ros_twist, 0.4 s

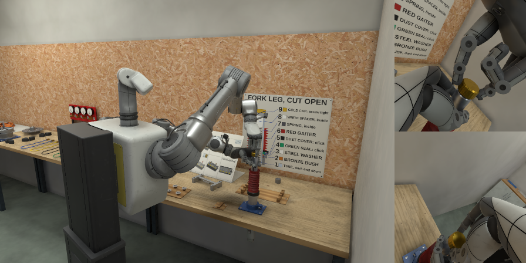R 641 -156 299, 0 -1 -100, -69 -72 0, 17, tips 15 27 134, 17 73 136, 7 49 68, -11 46 61. L 637 -171 241, -24 -88 -40, -97 26 0, 1, tips 17 -38 133, 18 -60 134, 7 -49 68, -11 -47 60. Base. Camera -460 -852 741, 69 68 -26, 70 -71 0

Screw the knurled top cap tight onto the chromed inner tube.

right_twist: {linear: {x: 0.000, y: 0.000, z: 0.000}, angular: {x: 0.00, y: 0.00, z: 0.00}}
right_gripper: {position: 0.024}
right_thumb: {thumb_x: -0.003, thumb_y: -0.009, thumb_z: 0.000}
right_index: {index_x: 0.001, index_y: 0.013, index_z: 0.000}
right_middle: {middle_x: 0.000, middle_y: 0.000, middle_z: 0.000}
right_ring: {ring_x: 0.000, ring_y: 0.000, ring_z: 0.000}
left_twist: {linear: {x: 0.000, y: 0.000, z: 0.000}, angular: {x: 0.00, y: 0.00, z: 0.00}}
left_gripper: {position: 0.000}
left_thumb: {thumb_x: 0.000, thumb_y: 0.000, thumb_z: 0.000}
left_index: {index_x: 0.000, index_y: -0.001, index_z: 0.003}
left_middle: {middle_x: 0.000, middle_y: 0.000, middle_z: 0.000}
left_ring: {ring_x: 0.000, ring_y: 0.000, ring_z: 0.000}
cmd_vel: {linear: {x: 0.000, y: 0.000}, angular: {z: 0.000}}
